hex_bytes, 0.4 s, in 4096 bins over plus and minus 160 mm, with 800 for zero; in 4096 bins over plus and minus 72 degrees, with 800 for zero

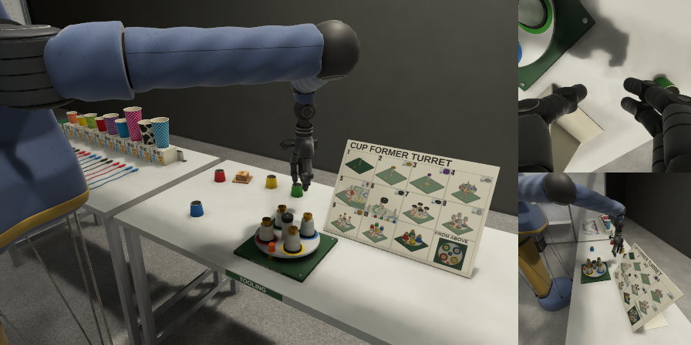R 146 576 1219, 0 100 -1, -20 1 98, 49, tips 0 -36 176, 15 35 178, -15 35 178. Base. Camera 710, -1 40 91, 100 2 0

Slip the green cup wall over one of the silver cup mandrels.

6EAC4A8DA8077FE64DAD2800800800800800800800800800800800800
